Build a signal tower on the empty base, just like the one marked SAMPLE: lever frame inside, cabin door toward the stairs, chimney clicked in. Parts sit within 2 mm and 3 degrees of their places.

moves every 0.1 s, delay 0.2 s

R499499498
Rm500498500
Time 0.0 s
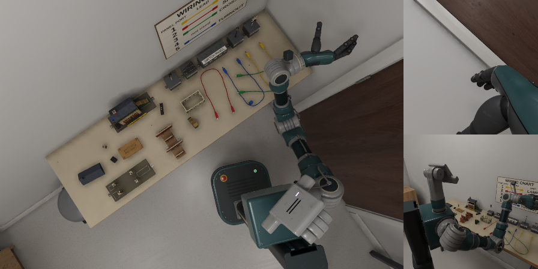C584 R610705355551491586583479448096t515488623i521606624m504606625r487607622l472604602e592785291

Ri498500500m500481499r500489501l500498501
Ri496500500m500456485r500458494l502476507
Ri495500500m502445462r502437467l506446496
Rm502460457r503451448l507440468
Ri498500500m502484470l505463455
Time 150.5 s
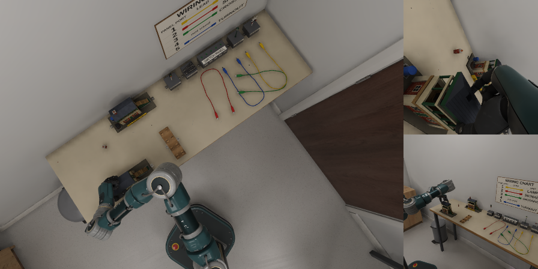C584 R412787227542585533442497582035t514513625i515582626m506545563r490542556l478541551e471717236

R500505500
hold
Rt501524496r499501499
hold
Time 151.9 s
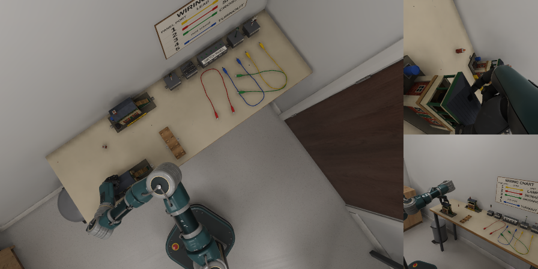C584 R412789228542585533442497582040t514510625i515585625m506545563r491543556l478542551e470718236

Rm500500506r500499505l501499504
Rm500500505r500500504l500500503
Rm500499504r500500502l500500503
Rm500500502r500500502
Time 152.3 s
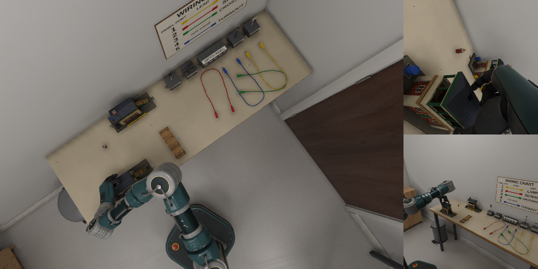C584 R412789228542585533442497582048t515504625i515590625m506544570r490540562l479539556e470718236

Rm500500501r500500502
Rl500500501
R500495498
R500487498
R500477499
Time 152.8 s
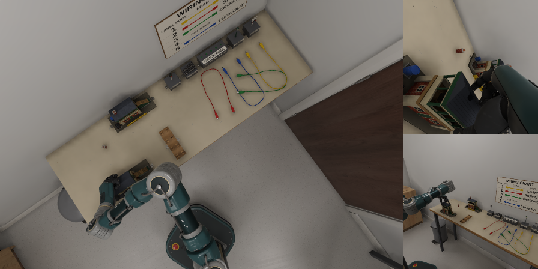C584 R412789228542585533442497582048t515504625i515590625m506544574r490540566l478539559e470718236

R499468501499501501500
R497468506497504504500t500504500i500495500e512486501
R494476514495507508500t500510500i500490500
R491488519494510511500t500511500i500489500
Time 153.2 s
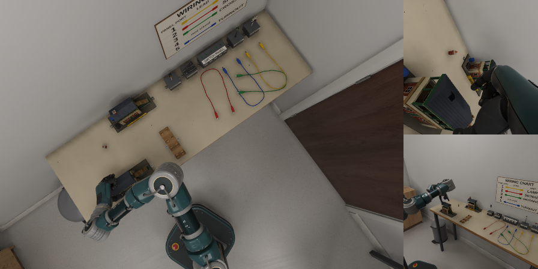C584 R412781228542585532443498582048t515504625i515590625m506544574r490540566l478539559e472715236

R490498522493512513500t500510500i500489500
R491505522494512513500t500509500i500488500
R492508522495512514500t500509500i500494500
R491510521495512514500t500508500i500494500
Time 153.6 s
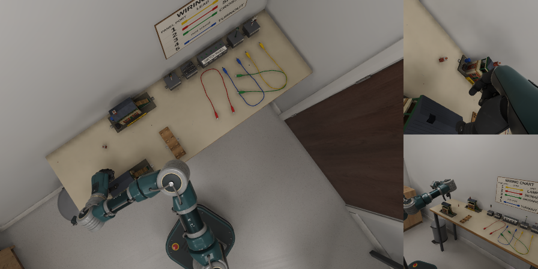C584 R407775236531594517456498590029t515516625i515576626m506544574r490540566l478539559e478714238

R491511521495512514500t501502499i501494499
R492511520496511514500t501508498i502486497m500500498r500500498l501500499
R492511520497511515500t500501500i500498500m500500501r500500501l501500500
R492511520498512515500t500508499i500494499m500500499r500500499l501500499e508510504
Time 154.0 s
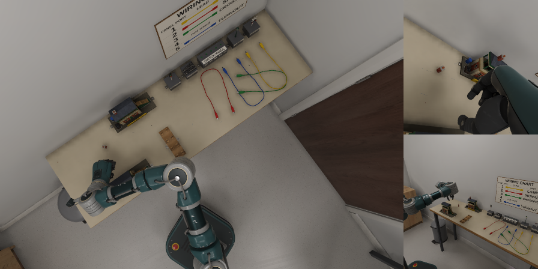C584 R403780245514599506473498596016t515524624i516567625m506544574r490540566l478539559e482719241

R492511521499512515500t500498501i499506501m500500501r500500501l500500501e506508503
R492511520499511515500m500500501
R492512520499511515500
R492512519500512515500
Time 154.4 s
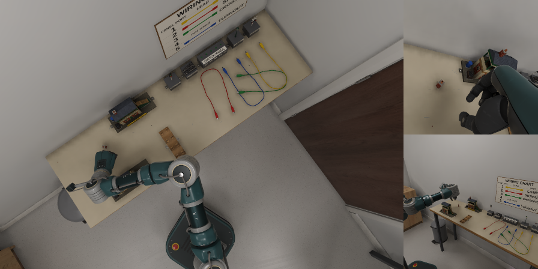C584 R398785254493600502490497599011t515528624i516564625m506543573r490540565l479539559e486723243

R492514518501511514500
R493516516501510513500
R494519514502509512500
R495521511502508510500
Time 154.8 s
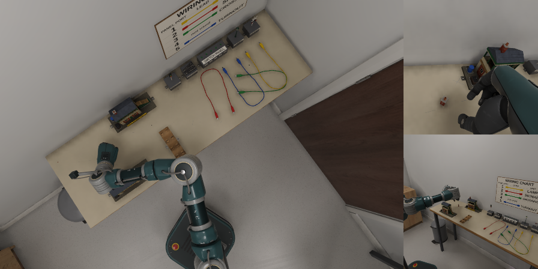C584 R394790262474596504506497600015t515526625i515568625m506543574r490540566l479539560e487729244

R496522508501506507500
R498520505501503505500
R499516502e498508499
R500510500501501501500e498503500
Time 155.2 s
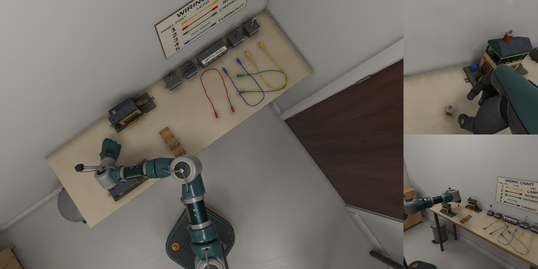C584 R391799267462592509517498599015t515526625i515568625m506543574r490540566l479539560e487735244

Re497501499
hold
hold
hold
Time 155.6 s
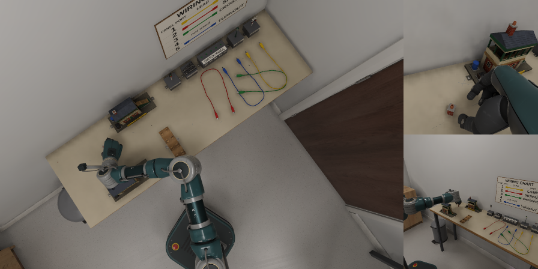C584 R391803268461591510518497598015t515526625i515568625m506543574r490540566l479539560e486737244

R497504499
R494508499
R491512499499499500500
R490513500
R491513500
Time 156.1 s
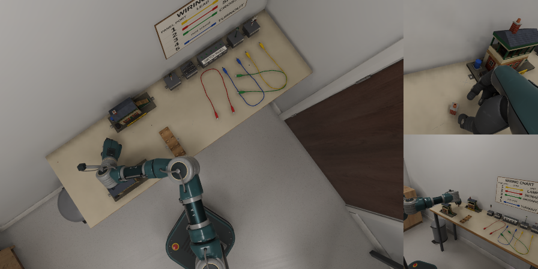C584 R389805268461592510518497598015t515526625i515568625m506543574r490540566l479539560e484738243

R492510500t500504500i500499500
R494507500t500504499
R496505500t500511497i501492498m500500498r500500498l500500499
R498502499t499501500i499497500m500500499r500499500l500499500
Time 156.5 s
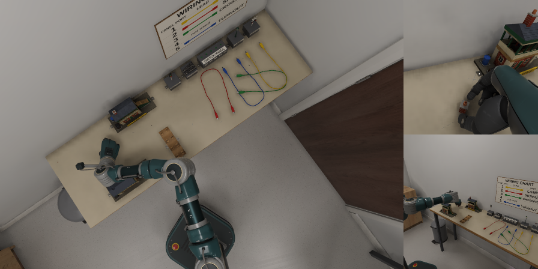C584 R385811269461592508517498599013t516527625i515567625m506543574r490540566l479539560e480741242

Rt500505499i500495499r500500499l500500499
Rt501512497i501489497m500500497r500500498l501500498
Rt500500501i500499501m500500501r500500501l501500501
Rt499495501i499504501
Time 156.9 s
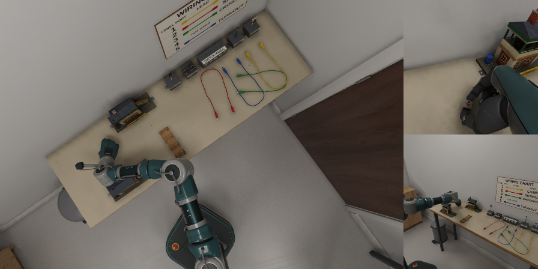C584 R385812269461592509517498599004t515534623i516562624m506543573r490540565l478539559e479742241

Rt500503499i501496499m500500501r500501500l500501500
Rt502517494i503484494m500500497r500500497l500500497
Rt502521493i503480493r500500497
Rm500500497r500500497l501500497
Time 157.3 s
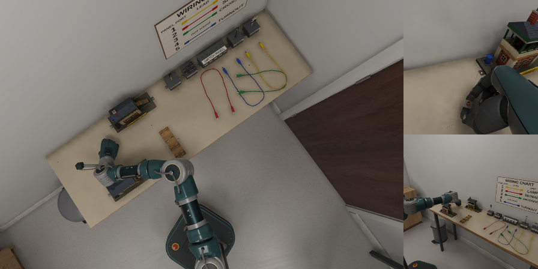C584 R385812269461592509517498599001t515535623i516559624m506543573r490541565l479540559e479742241

Rm500500497r500500497
Rm500500497r500500497l501501498
Rm500500497r500500497l500500498
Rm500500497l500500498
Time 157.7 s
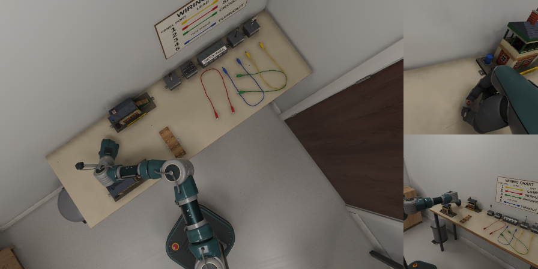C584 R385812269461592509517498599000t515537623i516558624m507543569r490540561l479540555e479742241

Rm500500497r500501497l500500498
R501498499
R501492498m500501498l500501499
R502484496500499500500m500501498r499501499l500501499e505492502
R505476489500495500500e510486504
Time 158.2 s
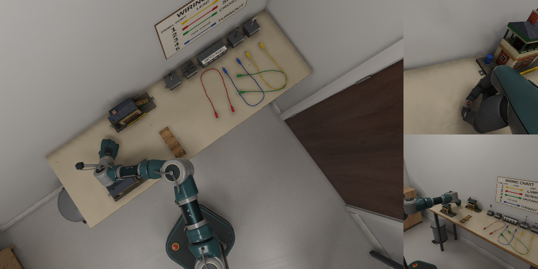C584 R385812269461592509517498599000t515537623i516558624m507544565r491541557l479540552e479742242

R509472482500492500500e518485506
R513468474500488500500r500501499l500501499
R516468467500484500500
R518469463500482500500
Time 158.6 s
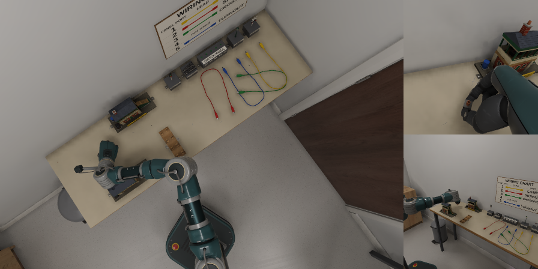C584 R387803265460592506511498599000t515537623i516558624m507545563r490542557l479541552e483737243

R518469461500481500500e532487504
R518470461499481500500e530486502
R518471461499481500500
R518474462499482500500
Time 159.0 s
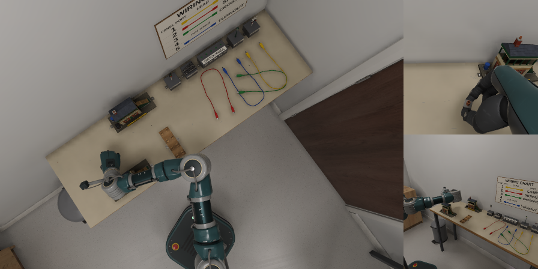C584 R394790251460591497487497599000t515537623i516558624m507545563r490542556l478542551e497731246

R516476464500483500500
R514480468500484500500
R513484472500486500500
R511489477499489500500
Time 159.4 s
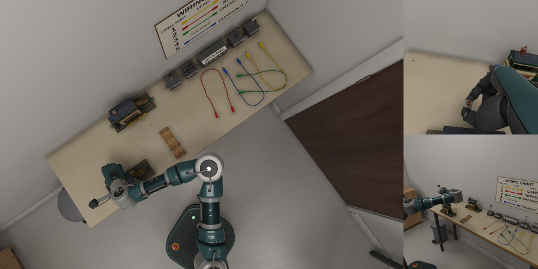C584 R401779235462591487462497593000t515537623i516558624m507545563r490542556l478542551e508728246

R508495481499491500500
R505502487500494500500
R503506492500496500500e505501500
R502506496e501499499
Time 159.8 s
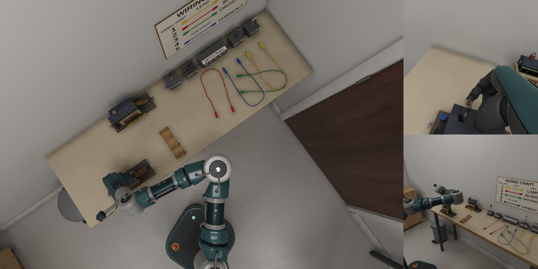C584 R406775226464591481448497586000t515537623i516558624m507545563r490542556l478542551e514728245

hold
hold
R500499498
hold
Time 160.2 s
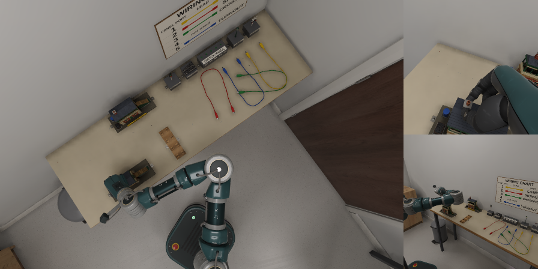C584 R407777224465591479444498583000t515537623i516558624m507545563r490542556l478542551e514727245

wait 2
R500500499502500500500
hold
R500501499502500499500
R500501499503500499500
hold
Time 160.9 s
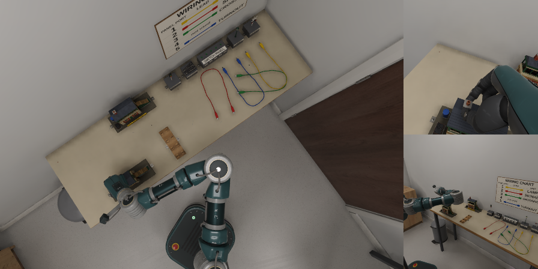C584 R407777224465592481444496583000t515537623i516558624m507545563r490542556l478542551e514727245

R501501499502500500500
R501501499502500500500
R501501499502500500500
R500503499
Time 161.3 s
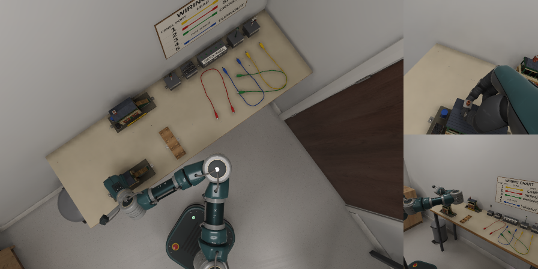C584 R407777224466593483444494583000t515537623i516558624m507545563r490542556l478542551e513727245

R500504499
R500505499
R500505498
R500506498
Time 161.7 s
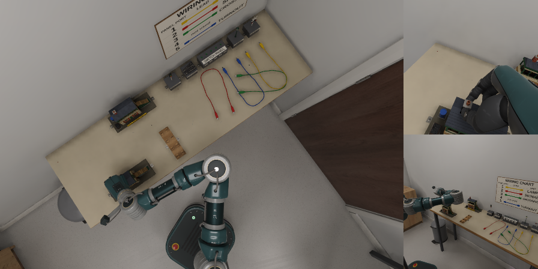C584 R407779224466593485444493583000t515537623i516558624m507545563r490542556l478542551e513728246

R501508499
R501509499
R502510499
R501499500
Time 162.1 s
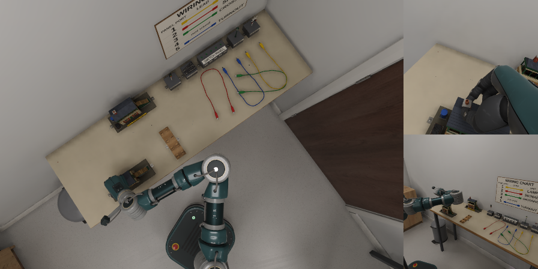C584 R406779224465593485444492582000t516537623i516558624m507545563r490542556l478542551e512728246

R501496500
hold
hold
Ri503482492r500501500
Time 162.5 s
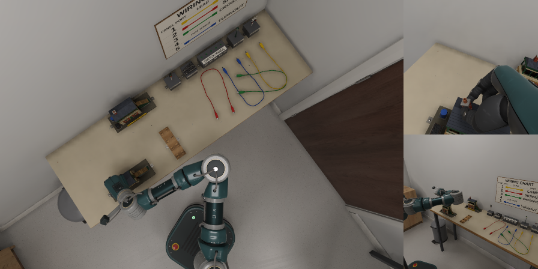C584 R406780224466593485444493583000t516537623i516559624m507545563r490542556l478542551e512728246

hold
R501497499
R502492499499500502500
R502491499498500504500
